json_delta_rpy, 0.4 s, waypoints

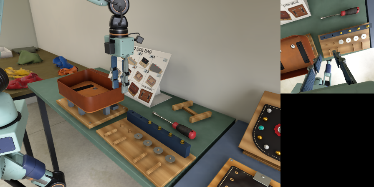R 469 -82 207, 0 2 -100, 35 -94 -1, 46. Base. Camera 276 -727 477, 36 84 -41, 92 -39 2

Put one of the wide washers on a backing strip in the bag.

{"arm": {"position": {"x": 34.3, "y": -78.1, "z": -19.3}, "rotation": {"roll": 0.9, "pitch": -0.3, "yaw": 1.8}}, "base": {"forward": 0.1, "left": 0.3, "turn_left": 0.0}}
